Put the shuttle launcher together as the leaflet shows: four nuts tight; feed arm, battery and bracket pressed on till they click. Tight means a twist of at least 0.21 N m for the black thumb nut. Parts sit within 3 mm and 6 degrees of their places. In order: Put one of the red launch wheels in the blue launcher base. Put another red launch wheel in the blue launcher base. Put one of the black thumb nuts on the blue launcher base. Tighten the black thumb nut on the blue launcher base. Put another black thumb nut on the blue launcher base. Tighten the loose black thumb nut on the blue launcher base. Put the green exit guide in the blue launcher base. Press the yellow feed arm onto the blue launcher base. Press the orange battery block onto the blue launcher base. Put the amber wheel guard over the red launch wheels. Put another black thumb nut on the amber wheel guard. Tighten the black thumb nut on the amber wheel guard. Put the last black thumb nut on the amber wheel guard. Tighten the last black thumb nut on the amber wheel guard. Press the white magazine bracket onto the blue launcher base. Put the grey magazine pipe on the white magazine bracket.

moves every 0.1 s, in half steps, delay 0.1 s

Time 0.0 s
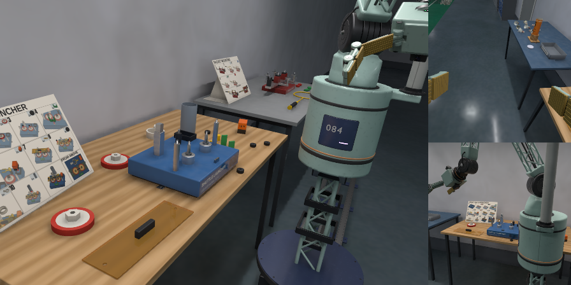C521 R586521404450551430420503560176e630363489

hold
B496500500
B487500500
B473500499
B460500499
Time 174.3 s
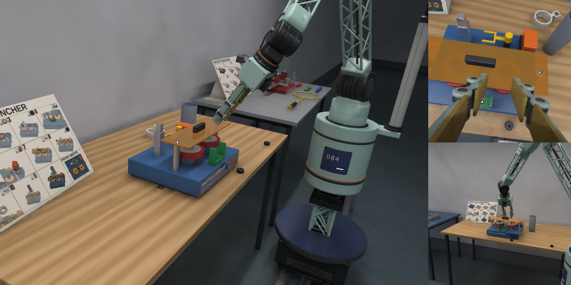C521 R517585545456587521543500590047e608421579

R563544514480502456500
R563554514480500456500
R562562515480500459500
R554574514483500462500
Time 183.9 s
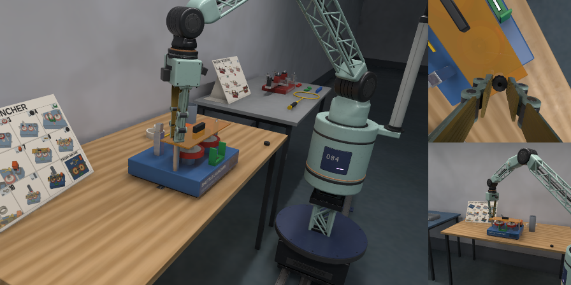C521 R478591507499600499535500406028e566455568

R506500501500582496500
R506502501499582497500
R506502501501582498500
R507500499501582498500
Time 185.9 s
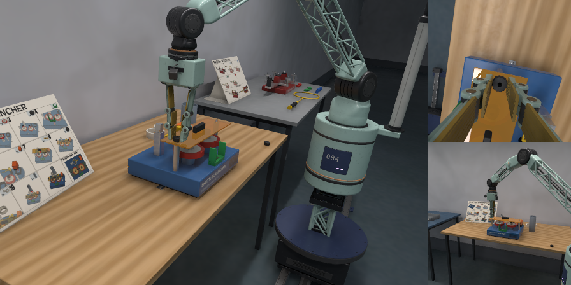C521 R479591507500600500409500542028e566455568

R504500497498528499500
R504500497500528500500
R504500497499528497500
R503500499499524497500
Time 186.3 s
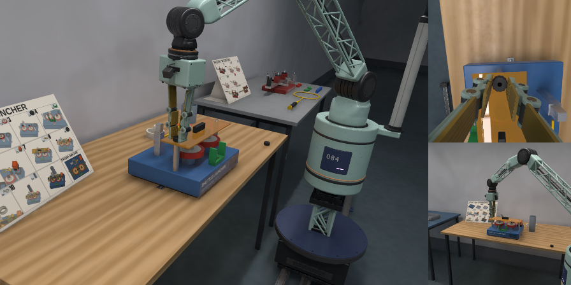C521 R479591507500600500421500561028e566455568

R503500499500514500500
hold
hold
R500500500500500500500
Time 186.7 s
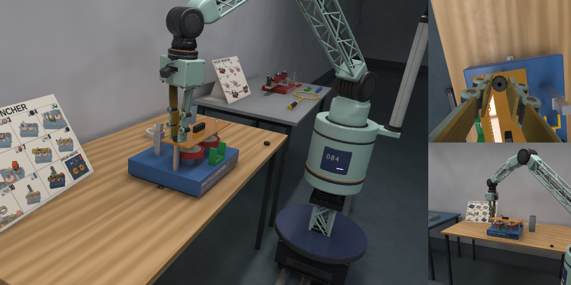C521 R479591507500600500427500568028e566455568

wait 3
R501500498500494500510
R503500499500484500509
R503500499500456500500
R501500498500430500500
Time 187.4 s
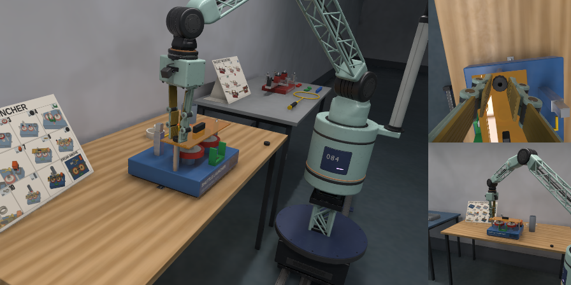C521 R479591507500600500421500562036e566455568

R500500500500418500500
R500502500500416500500
R500500500500416500500
R500500500500416500500
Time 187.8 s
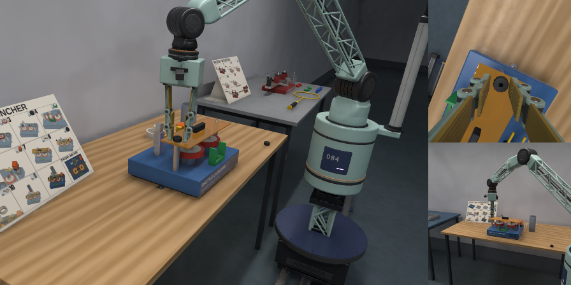C521 R479591507500600500400500507037e566455568

R500500500500418500500
R500500500500418500500
R500500500500416500500
R500500500500416500500
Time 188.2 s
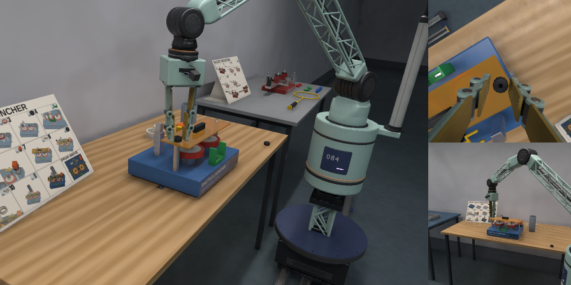C521 R479591507500600500414500449037e566455568

R500500500500418500500
R500500500500418500500
R500500500500416500500
R500500500500416500500
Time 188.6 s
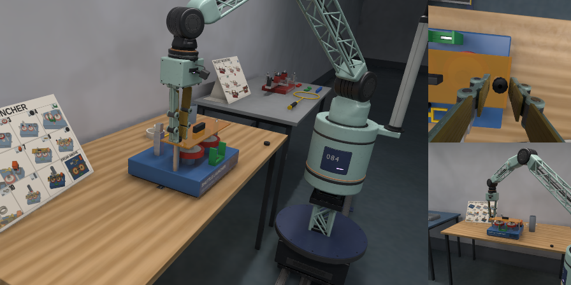C521 R479591507500600500460500409037e566455568

R500500500500416500500
R500500500500416500500
R500500500500418500500
R500500500500418500500
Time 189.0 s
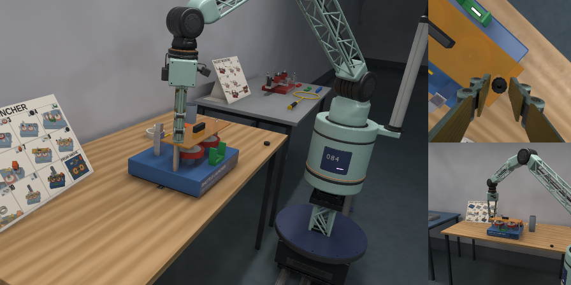C521 R479591507500600500520500402037e566455568

R500500500500416500500
R500500500500416500500
R500500500500416500500
R500500500500418500500
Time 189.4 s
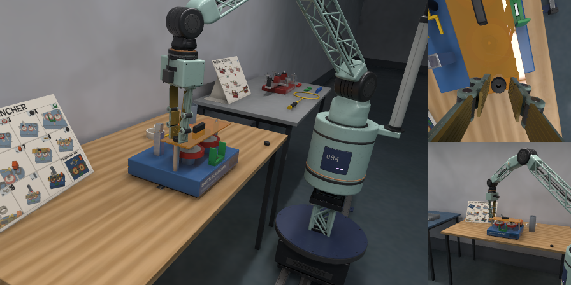C521 R479591507500600500573499432037e566455568

R500500500500418500500
R500500500500416500500
R500500500500416500500
R500500500500416500500
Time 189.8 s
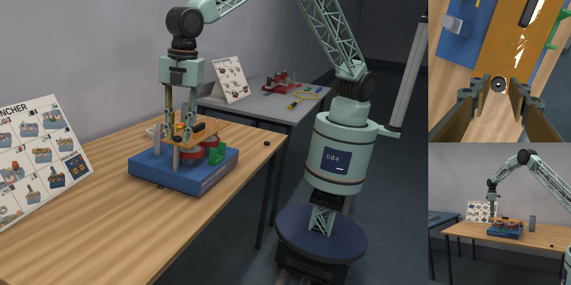C521 R479591507501600500598499478037e566455568

R500500500499418502500
R500500500499418502500
R500500500500416500500
R500502500500416500500
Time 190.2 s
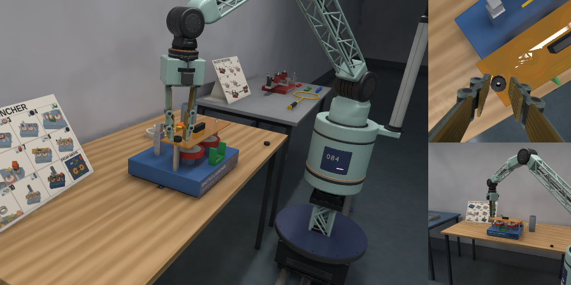C521 R479591507500600500589500545037e566455568

R500500500500416500500
R500498500500418500500
R500500500500418500500
R500502500500416500500
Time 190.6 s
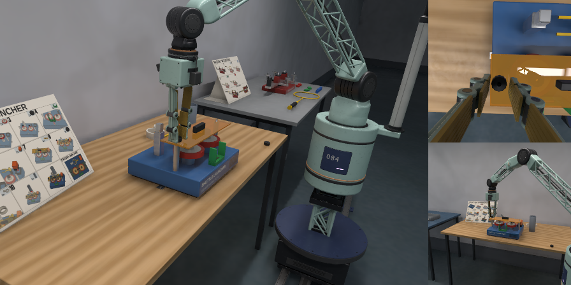C521 R479591507500600500547500588037e566455568

R500500500500416500500
R500500500500416500500
R500500500500416500500
R500500500500426500500
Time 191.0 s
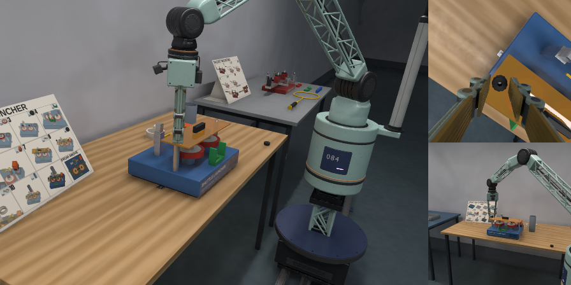C521 R479591507500600500487500599037e566455568

R500500500500458500500
hold
hold
R500500500500506500463
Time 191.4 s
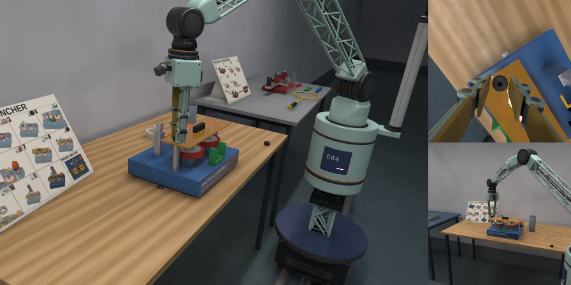C521 R479591507500600500461500592037e566455568

R500500500500516500500
R500500500500544500500
R500500500500570500500
R500500500500582500500
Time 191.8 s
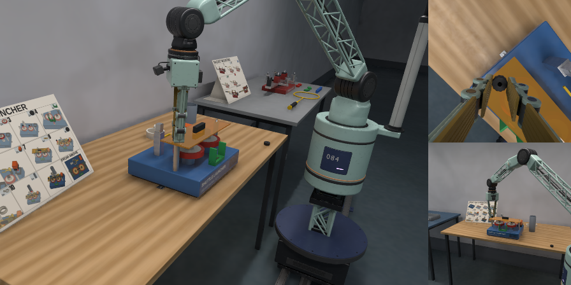C521 R479591507500600500482500598028e566455568

R500500500500584500500
R500500500500584500500
R500500500500584500500
R501500503500584500500
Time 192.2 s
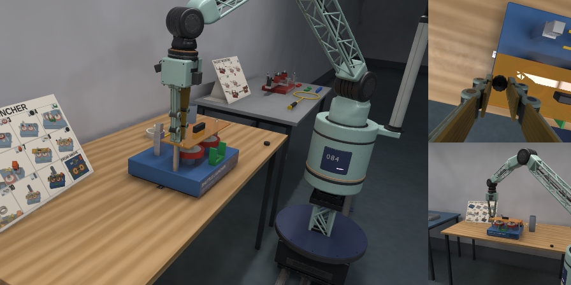C521 R479591507500600500535500594028e566455568

R501500503500584500500
R501500503500584500500
R501500503500584500500
R503500504500584500500
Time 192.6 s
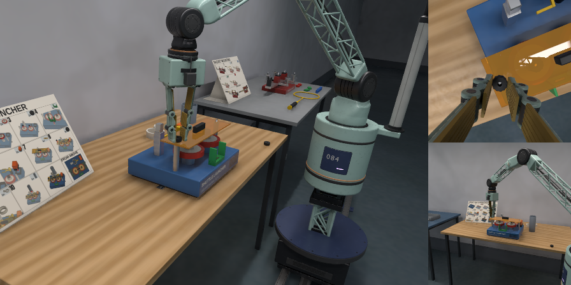C521 R479591507500600500587500550028e566455568

R503500504500582500500
R503500504501584498500
R503500504501584498500
R504500504501584498500
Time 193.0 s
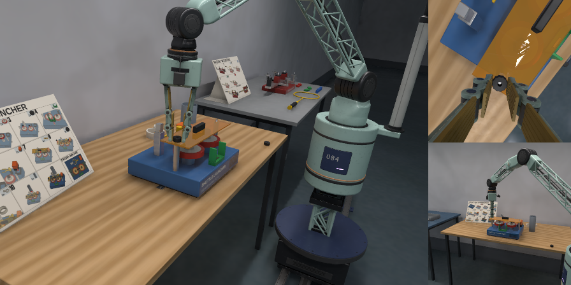C521 R479591507500600500600500490028e566455568

R504500504501584498500
R504500504501584498500
R504500504501584498500
R507500504501584498500
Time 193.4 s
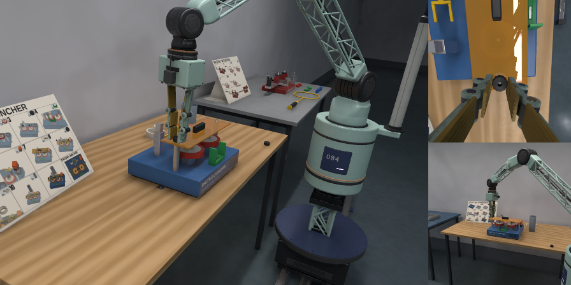C521 R478591507499600499576500435028e566455568

R507500504501584498500
R507500504501582498500
R507500504502582496500
R508500502500584496500
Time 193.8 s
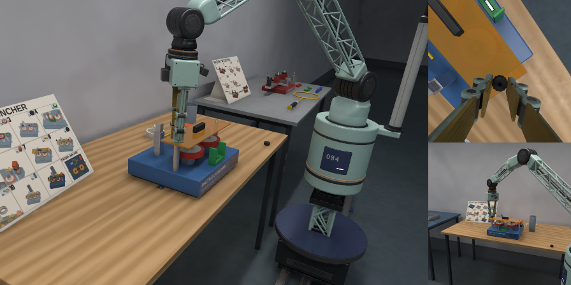C521 R478591507499600500525500403028e566455568

R508500502499584497500
R508500502499584497500
R506500501499584497500
R507500499499584497500
